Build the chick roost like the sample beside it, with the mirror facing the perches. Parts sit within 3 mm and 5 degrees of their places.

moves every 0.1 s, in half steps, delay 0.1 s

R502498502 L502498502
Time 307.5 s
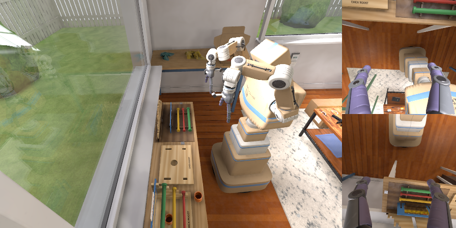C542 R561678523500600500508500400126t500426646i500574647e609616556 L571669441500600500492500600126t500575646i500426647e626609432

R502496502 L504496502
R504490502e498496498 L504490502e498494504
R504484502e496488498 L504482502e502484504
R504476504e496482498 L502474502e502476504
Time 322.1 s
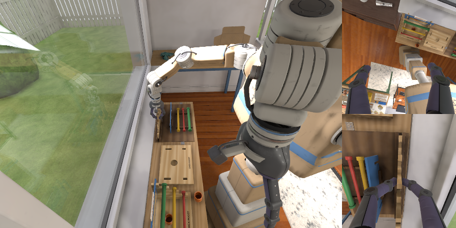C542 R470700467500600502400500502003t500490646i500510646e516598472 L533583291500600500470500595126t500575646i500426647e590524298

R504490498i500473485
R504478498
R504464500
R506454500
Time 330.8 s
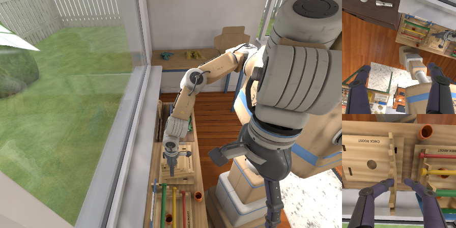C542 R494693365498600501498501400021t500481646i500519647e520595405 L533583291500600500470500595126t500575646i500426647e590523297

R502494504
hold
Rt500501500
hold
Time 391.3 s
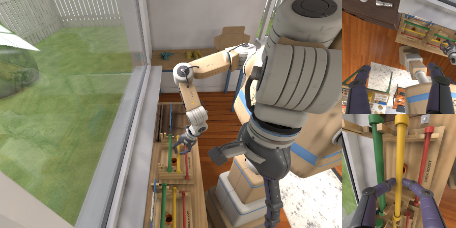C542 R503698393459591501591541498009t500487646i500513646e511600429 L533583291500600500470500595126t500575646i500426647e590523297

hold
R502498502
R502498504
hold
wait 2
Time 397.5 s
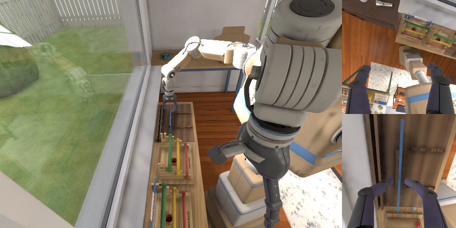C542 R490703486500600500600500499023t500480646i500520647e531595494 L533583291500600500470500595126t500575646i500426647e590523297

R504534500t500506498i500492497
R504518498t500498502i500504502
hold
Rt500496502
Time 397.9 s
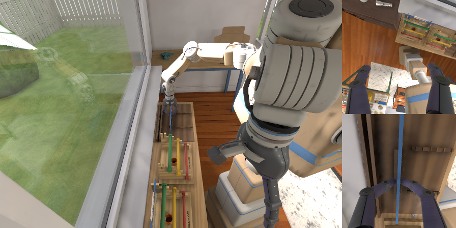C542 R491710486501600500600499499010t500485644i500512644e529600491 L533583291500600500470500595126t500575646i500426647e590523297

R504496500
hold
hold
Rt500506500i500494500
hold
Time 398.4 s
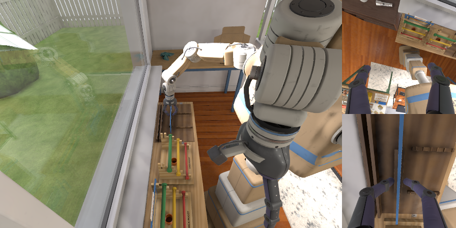C542 R491710486500600500600500499018t500482646i500517647e529600492 L533583291500600500470500595126t500575646i500426647e590523297

R502496498t500506500
Rt500506500i500494500
Rt500506500i500494500
Rt500506500i500494500
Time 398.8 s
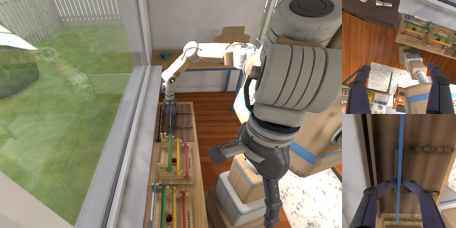C542 R491710486500600500600500499003t500490647i500510647e529600491 L533583291500600500470500595126t500575646i500426647e590523297

Rt500504498i500494497
Rt500510494i500484491
Rt500517490i500474485
Rt500519489i500472483
R504490498i500473484
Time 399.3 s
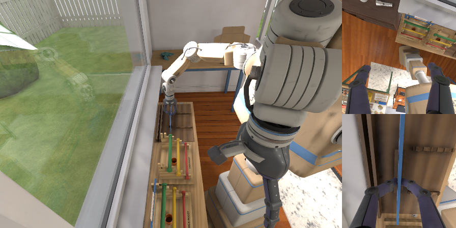C542 R491710486500600500600500499000t500492646i500508646e529600491 L533583291500600500470500595126t500575646i500426647e590523297

R504480498
R502466500t500518491
R504454500
R504452498
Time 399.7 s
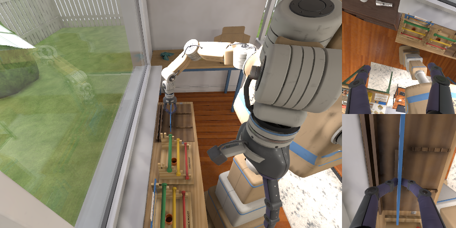C542 R491706486500600500600500499000t500492645i500508646e530598493 L533583291500600500470500595126t500575646i500426647e590523297

R502460498
R502474498
hold
hold
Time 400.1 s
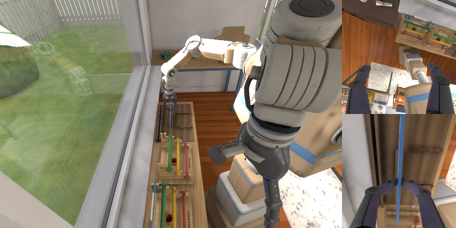C542 R491699485500600500600500499000t500492645i500508646e532594496 L533583291500600500470500595126t500575646i500426647e590523297

hold
R504480500
R504460498
R502434490
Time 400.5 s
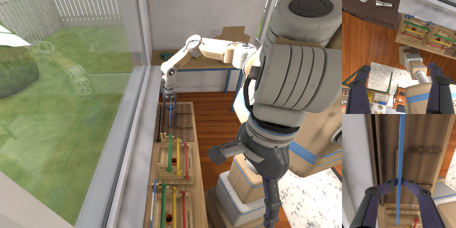C542 R491697486500600500600500499000t500492645i500508646e532593496 L533583291500600500470500595126t500575646i500426647e590523297

R501412478
R500404456500500498500
R497408436e483462483
R494422418
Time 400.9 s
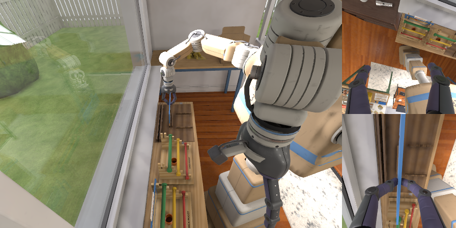C542 R490679479500600500600500499000t500492645i500508646e535587499 L533583291500600500470500595126t500575646i500426647e590523297

R493438404
R493456394500500496500e449468440
R493468392e447470430
R493478390e450474426
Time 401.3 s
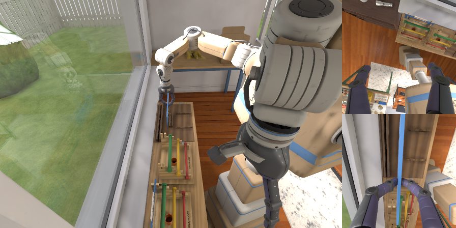C542 R487667456502600501600498499000t500492645i500508646e524578487 L533583291500600500470500595126t500575646i500426647e590523297

R495488388e452478416
R495494390e456486410
R493496386498500498500
R493496390
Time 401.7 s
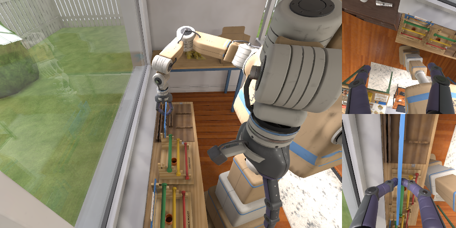C542 R485666434502600501600498499000t500492645i500508646e517575474 L533583291500600500470500595126t500575646i500426647e590523297

R493496388
R495498388500500500500
R495496392
R495496402500500500500
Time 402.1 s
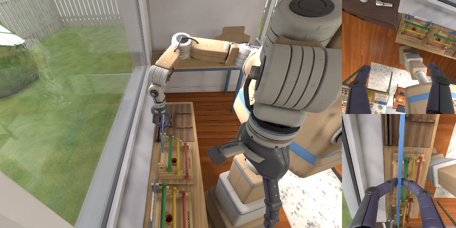C542 R482666410504600501600497499000t500492645i500508646e510576452 L533583291500600500470500595126t500575646i500426647e590523297

R496498416
R500508448498500500500
R501514476
R502508494
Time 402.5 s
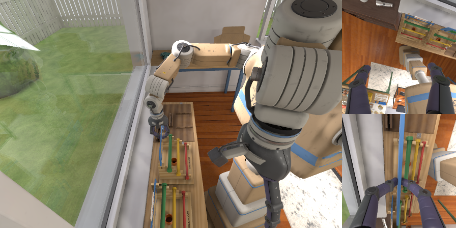C542 R481668394504600500600496499000t500492645i500508646e510579433 L533583291500600500470500595126t500575646i500426647e590523297

R502502502
hold
hold
hold
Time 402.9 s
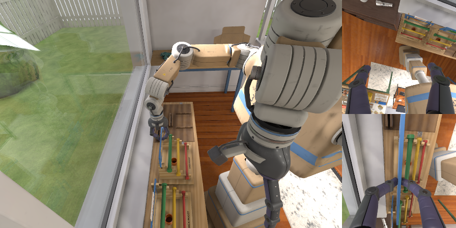C542 R481669394504600500600496499000t500492645i500508646e510579433 L533583291500600500470500595126t500575646i500426647e590523297

hold
R504496502
R504496504
hold
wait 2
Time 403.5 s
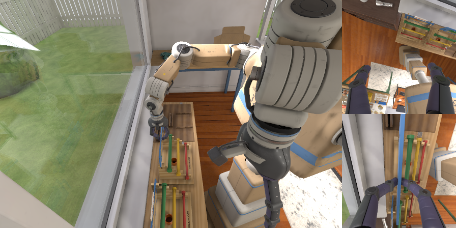C542 R481668394504600500600496499000t500492645i500508646e510579434 L533583291500600500470500595126t500575646i500426647e590523297

R504502502
R504506504
R504508504
R504510502
R504516502
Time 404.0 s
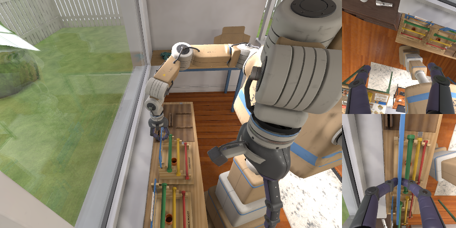C542 R481670394504600500600496499000t500492645i500508646e510580434 L533583291500600500470500595126t500575646i500426647e590523297

R504524502
R504526502
R504526500
R504522500
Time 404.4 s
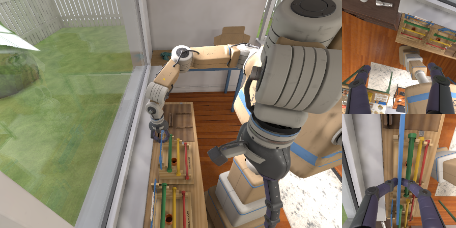C542 R481676394504600500600496499000t500492645i500508646e510584433 L533583291500600500470500595126t500575646i500426647e590523297

R504516502
R504512502
R504510502
R504508500
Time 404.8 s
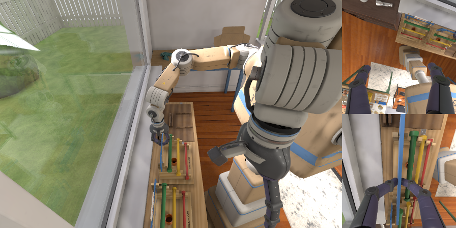C542 R481680394504600500600496499000t500492645i500508646e510586433 L533583291500600500470500595126t500575646i500426647e590523297

R504506500
R504502502
R504500502
hold
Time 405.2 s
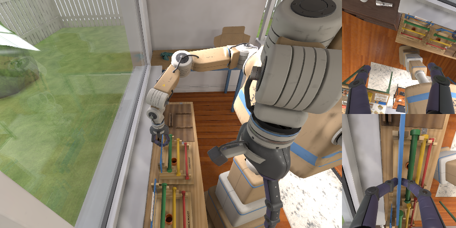C542 R481682394504600500600496499000t500492645i500508646e510588432 L533583291500600500470500595126t500575646i500426647e590523297

hold
R502502500502500500500
R502510500
R504518502
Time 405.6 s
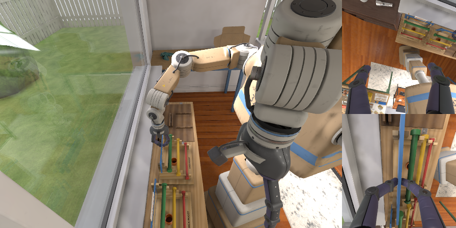C542 R481683394504600500600496499000t500492645i500508646e510588431 L533583291500600500470500595126t500575646i500426647e590523297

R504524502
R504528502
R502526502
R504514502
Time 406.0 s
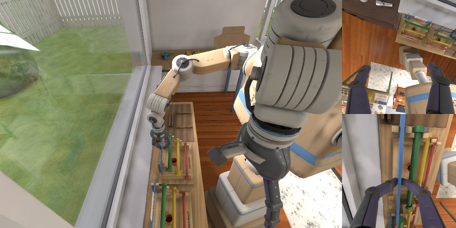C542 R481689394504600501600496499000t500492645i500508646e510592429 L533583291500600500470500595126t500575646i500426647e590523297

hold
R504498502
hold
Rt500513494i500479489
Rt500505498i500492497
Rt500499500i500501500
Rt500497500i500503500
Rt500495500i500505500
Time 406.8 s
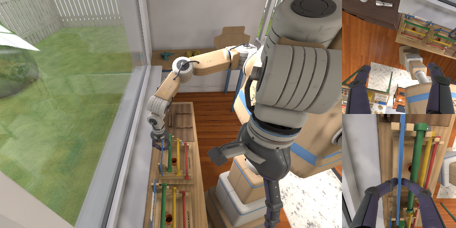C542 R481691394504600501600496499001t500491646i500509647e511594429 L533583291500600500470500595126t500575646i500426647e590523297

Rt500485500i500514500
Rt500487500
Rt500491500i500509500
hold
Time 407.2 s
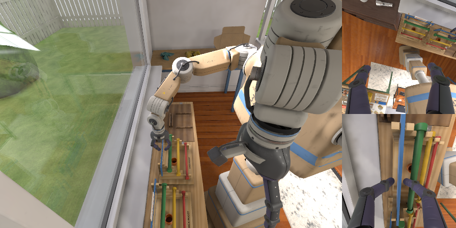C542 R481691394504600501600496499027t500477646i500522647e511594429 L533583291500600500470500595126t500575646i500426647e590523297

hold
hold
R502486502
R502470502
R504446500
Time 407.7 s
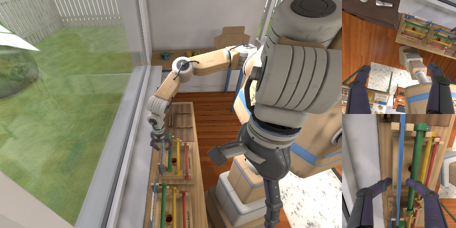C542 R480690394504600501600496499030t500476646i500523647e510593429 L533583291500600500470500595126t500575646i500426647e590523297

R506428502
R523428513e495446528
R541434528e496450548
R560452539
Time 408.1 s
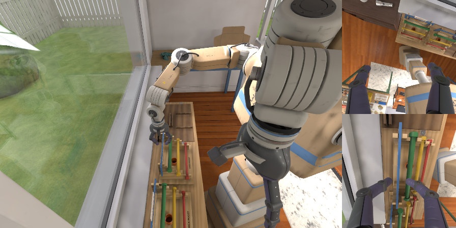C542 R482677395503600501600497499030t500476646i500523647e509584434 L533583291500600500470500595126t500575646i500426647e590523297

R570468547e501474568
R572476549e505472562
R568480545e507478554
R552486532e506488536
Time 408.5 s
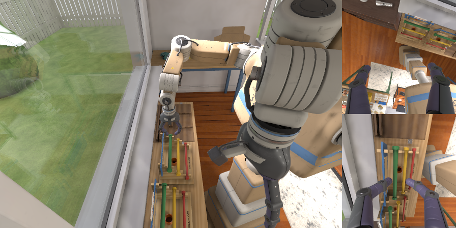C542 R496669404503600501600497499030t500476646i500523647e510576450 L533583291500600500470500595126t500575646i500426647e590523297

R533490518
R518494509
hold
hold
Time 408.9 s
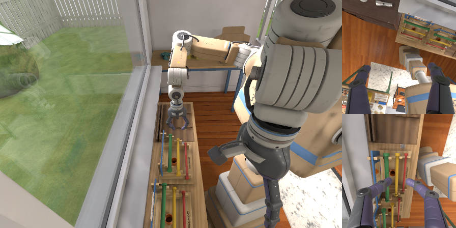C542 R503667409503600501600497499030t500476646i500523647e511574456 L533583291500600500470500595126t500575646i500426647e590523297

hold
hold
hold
hold
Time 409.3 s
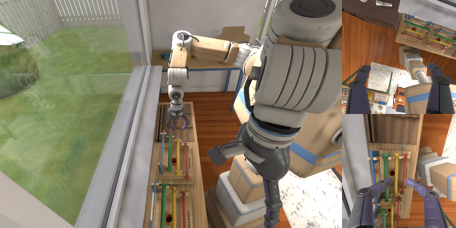C542 R503667409504600501600496498030t500476646i500523647e511574456 L533583291500600500470500595126t500575646i500426647e590523297

hold
hold
hold
hold
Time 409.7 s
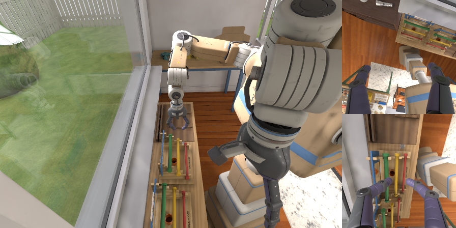C542 R503667409504600501600496499030t500476646i500523647e511574456 L533583291500600500470500595126t500575646i500426647e590523297

done
